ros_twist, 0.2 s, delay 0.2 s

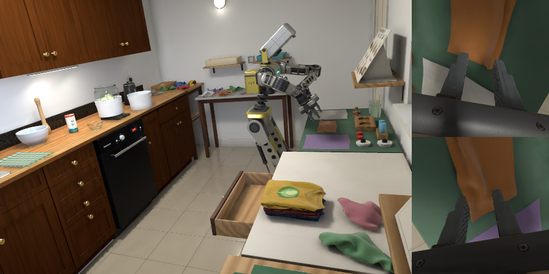R 379 -199 880, 52 4 -85, 86 -1 52, 30. L 381 -56 881, 51 -6 -86, -86 0 -51, 30. Base. Camera 567 -2294 1501, -41 86 -31, 91 39 -14

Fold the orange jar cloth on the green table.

right_twist: {linear: {x: 0.016, y: 0.054, z: 0.006}, angular: {x: 0.00, y: 0.09, z: 0.00}}
right_gripper: {position: 0.030}
left_twist: {linear: {x: 0.012, y: 0.060, z: 0.007}, angular: {x: 0.00, y: 0.09, z: 0.00}}
left_gripper: {position: 0.030}
cmd_vel: {linear: {x: 0.000, y: 0.000}, angular: {z: 0.00}}
